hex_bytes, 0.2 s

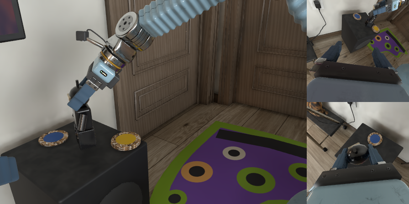R -201 250 606, -70 71 -11, -15 0 99, 59. L -224 196 232, -10 55 83, 96 -16 23, 94. Camera 795, -1 40 92, 100 3 0

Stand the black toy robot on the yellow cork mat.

6998976808008008007907FF7FF7FF800800800000
